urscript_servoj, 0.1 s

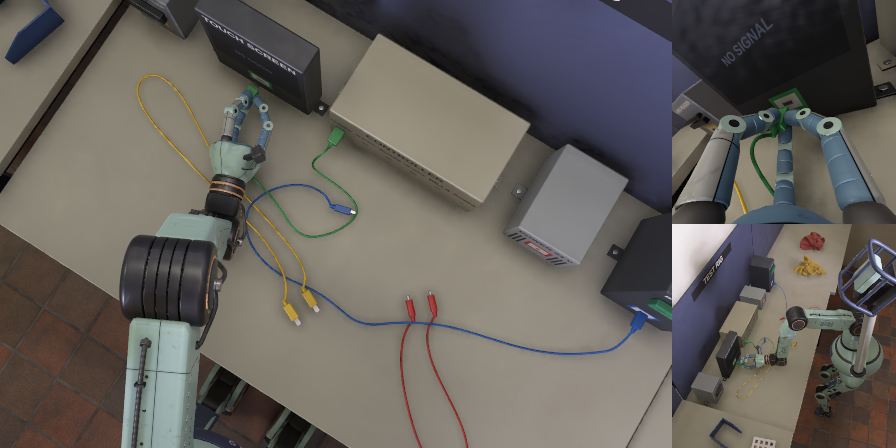R joints -27 63 104 8 -77 150, 604 300 53, 94 34 -10, 7 -44 -89, 7, tips 0 -13 147, 8 5 146, -10 7 147. Torso joints 290. Base. Camera 391 -10 1184, 10 6 -99, 54 -84 0
servoj([-0.4779, 1.0966, 1.8073, 0.1377, -1.3522, 2.6117])
rq_move(243)
set_thumb([0.000, -0.013, 0.147])
set_index([0.008, 0.005, 0.146])
set_middle([-0.010, 0.007, 0.147])
set_torso([0.290])
set_base([0.000, 0.000, 0.0000])

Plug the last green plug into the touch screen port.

servoj([-0.4708, 1.1052, 1.7822, 0.1309, -1.3388, 2.6119])
rq_move(255)
set_thumb([0.000, 0.001, 0.140])
set_index([-0.007, -0.004, 0.136])
set_middle([0.008, -0.004, 0.136])
